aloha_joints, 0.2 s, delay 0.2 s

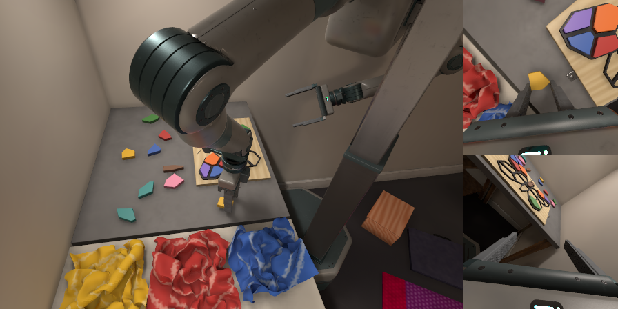R joints -46 23 -25 116 118 -1 12, 233 -85 57, 74 54 -41, 65 -39 66, 128. L joints 13 81 -90 125 19 -45 -84, 150 452 16, 0 0 -100, 33 -94 0, 51. Torso joints 927. Base. Camera -126 853 691, 42 -59 -69, -78 -62 5
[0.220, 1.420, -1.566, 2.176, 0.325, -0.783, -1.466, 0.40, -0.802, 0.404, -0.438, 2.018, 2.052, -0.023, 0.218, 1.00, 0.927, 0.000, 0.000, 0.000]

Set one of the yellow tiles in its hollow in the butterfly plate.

[0.266, 1.390, -1.455, 2.291, 0.470, -0.960, -1.047, 0.35, -0.801, 0.405, -0.440, 2.018, 2.053, -0.021, 0.219, 1.00, 0.927, 0.000, 0.000, 0.000]
